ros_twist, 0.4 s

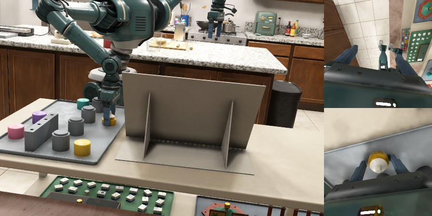R 267 -476 23, -1 0 -100, 35 -94 0, 71. L 372 282 310, 0 0 -100, 0 -100 0, 110. Base. Camera 1040 -1583 494, -43 85 -29, 88 47 8

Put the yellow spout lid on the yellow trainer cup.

right_twist: {linear: {x: 0.000, y: 0.000, z: 0.000}, angular: {x: 0.00, y: 0.00, z: 0.01}}
right_gripper: {position: 0.027}
left_twist: {linear: {x: 0.000, y: 0.000, z: 0.000}, angular: {x: 0.00, y: 0.00, z: 0.00}}
left_gripper: {position: 0.110}
cmd_vel: {linear: {x: 0.000, y: 0.000}, angular: {z: 0.000}}
